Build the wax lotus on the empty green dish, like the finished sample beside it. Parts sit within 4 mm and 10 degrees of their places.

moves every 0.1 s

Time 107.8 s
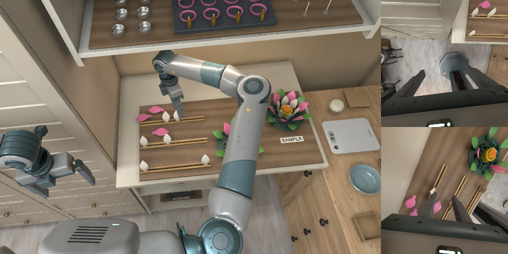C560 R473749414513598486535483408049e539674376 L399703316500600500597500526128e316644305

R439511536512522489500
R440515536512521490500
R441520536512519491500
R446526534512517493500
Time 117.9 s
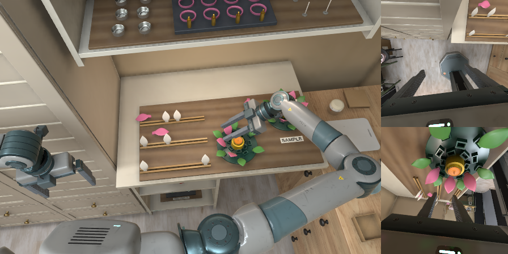C560 R518751389426566492511500401049e606690317 L399703316500600500597500526128e315644305

R428489518e474501547
R424501518501501498500
R425510517
R426516517
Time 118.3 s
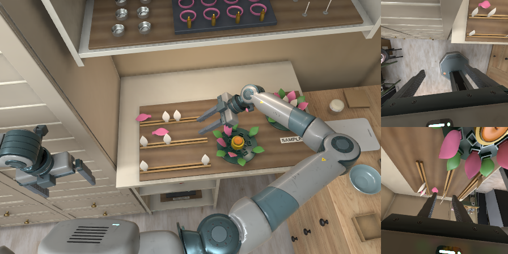C560 R493751396427568492511500401049e597691334 L399703316500600500597500526128e315644305

R427521517500501499500
R428526516500501498500
R432531514
R439534512e453512540
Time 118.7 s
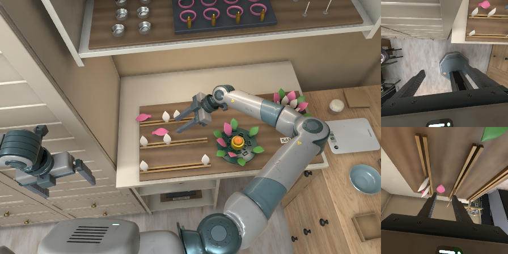C560 R469761403428569492510499401049e583695351 L399703316500600500597500526128e315644305

R453530508501501499500e463511529
R470522504
R485512500
R494506498
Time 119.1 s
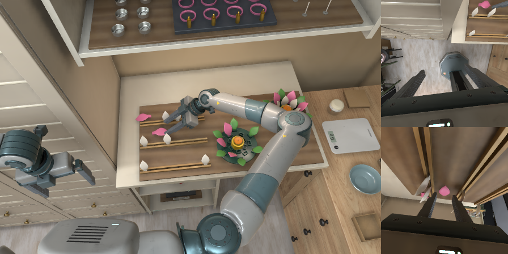C560 R459768404429570493510499400049e573699359 L399703316500600500597500526128e316644305

hold
hold
hold
R493504499500499501500
R486510499501499502500
